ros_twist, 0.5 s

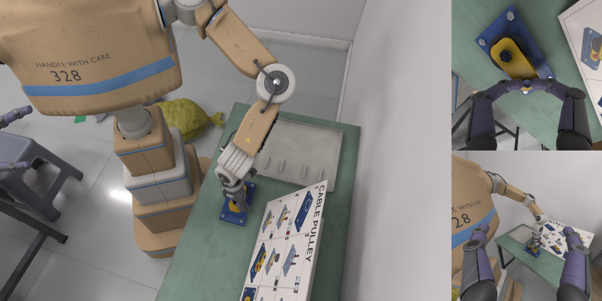R 301 -116 522, -13 99 -7, 99 13 0, 126, tips 0 -74 146, 0 74 147. L 346 290 54, 0 0 -100, 88 47 0, 11, tips 0 15 129, 0 -13 130. Base. Camera 735 254 993, -54 4 -84, 20 98 -8

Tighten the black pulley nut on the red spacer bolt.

right_twist: {linear: {x: 0.000, y: 0.000, z: 0.000}, angular: {x: 0.00, y: 0.00, z: 0.00}}
right_gripper: {position: 0.126}
right_thumb: {thumb_x: 0.000, thumb_y: 0.000, thumb_z: 0.000}
right_index: {index_x: 0.000, index_y: 0.000, index_z: 0.000}
left_twist: {linear: {x: -0.001, y: 0.000, z: -0.001}, angular: {x: 0.00, y: 0.01, z: -2.02}}
left_gripper: {position: 0.000}
left_thumb: {thumb_x: 0.000, thumb_y: 0.000, thumb_z: 0.000}
left_index: {index_x: 0.000, index_y: 0.000, index_z: 0.000}
cmd_vel: {linear: {x: 0.000, y: 0.000}, angular: {z: 0.000}}
